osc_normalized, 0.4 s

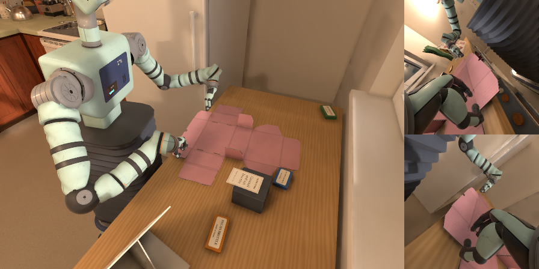R 354 -40 812, 14 14 -98, 18 97 17, 11, tips 14 23 91, 15 56 92, 5 36 62. L 393 323 810, 10 -17 -98, 2 99 -17, 10, tips 15 -23 90, 15 -56 92, 5 -36 62. Base. Camera 621 -710 1497, -20 75 -63, 97 24 -2

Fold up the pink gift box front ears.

[-0.003, 0.005, -0.093, 0.000, 0.000, 0.000, 0.73, 0.000, 0.000, 0.000, 0.000, 0.000, 0.000, 0.000, 0.000, 0.000, 0.000, -0.005, -0.087, 0.000, 0.000, 0.000, 0.75, 0.000, 0.000, 0.000, 0.000, 0.000, 0.000, 0.000, 0.000, 0.000, 0.000, 0.000, 0.000]
